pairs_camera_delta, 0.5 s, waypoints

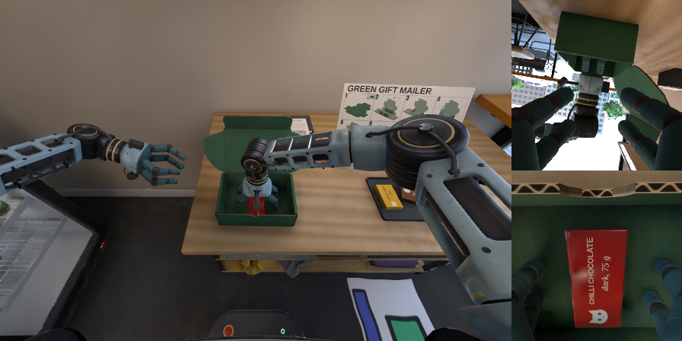R 4 106 645, 0 64 77, -100 -1 1, 104, tips 19 -57 131, 19 63 130, -19 57 131, -19 -65 130. L -220 -5 546, 91 30 27, 0 -66 75, 44, tips 19 30 131, 19 -30 131, -19 -30 131, -19 30 131. Base. Head 0 50. Camera 1380, 0 -64 -77

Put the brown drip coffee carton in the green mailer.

R: position x=+3 y=-29 z=-35 grip=-5 thumb thumb_x=+0 thumb_y=+0 thumb_z=+0 index index_x=+0 index_y=-6 index_z=+1 middle middle_x=+0 middle_y=+1 middle_z=-1 ring ring_x=+0 ring_y=+7 ring_z=+1 | L: position x=+0 y=+0 z=+0 thumb thumb_x=+0 thumb_y=+0 thumb_z=+0 index index_x=+0 index_y=+0 index_z=+0 middle middle_x=+0 middle_y=+1 middle_z=+0 ring ring_x=+0 ring_y=-1 ring_z=+0 | base forward=+0 left=+0 turn_left=+0.0 | head pan=+0.0 tilt=-0.1
